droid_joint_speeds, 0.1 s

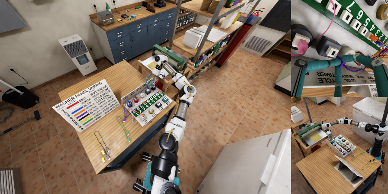R joints 85 104 -62 70 124 -102 -86, 357 -715 104, 27 49 -83, 41 72 56, 6, tips 0 -3 197, 12 4 199, -12 3 199. Torso joints 196. Base. Head -71 56. Camera 178 -80 903, 18 -53 -83, -95 -32 0

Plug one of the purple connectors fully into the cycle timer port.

[0.02, -0.04, -0.10, -0.18, 0.13, -0.01, -0.18, 0.96, 0.000, 0.000, 0.000, 0.000, 0.000, 0.000, 0.000, 0.000, 0.000, 0.000, 0.000, 0.000, 0.00, 0.00, 0.00]
